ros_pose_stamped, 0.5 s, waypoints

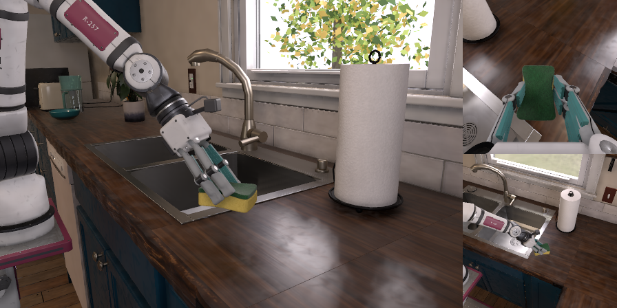R 635 -448 1014, 35 -51 -78, -80 -59 2, 49. Camera 306 -982 1228, 52 82 -24, 84 -54 -2
pose: {position: {x: 0.6354, y: -0.4482, z: 1.0141}, orientation: {x: 0.845, y: -0.422, z: 0.288, w: 0.158}}
gripper: {position: 0.0493}

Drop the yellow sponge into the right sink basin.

pose: {position: {x: 0.7191, y: -0.3483, z: 1.0141}, orientation: {x: 0.891, y: -0.322, z: 0.296, w: 0.118}}
gripper: {position: 0.0481}
